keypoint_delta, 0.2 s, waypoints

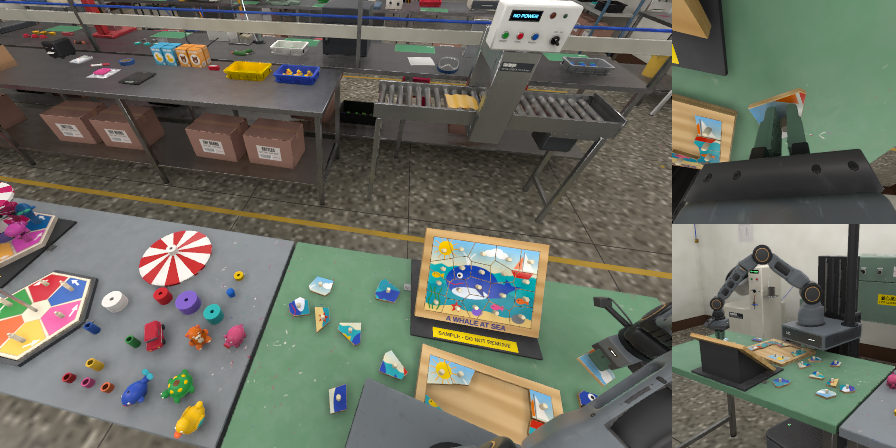R 626 692 203, 0 100 0, 98 0 21, 11. Base. Camera 776, 0 74 68, 100 0 0

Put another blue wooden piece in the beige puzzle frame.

R469500489510500509489500491 B500500500
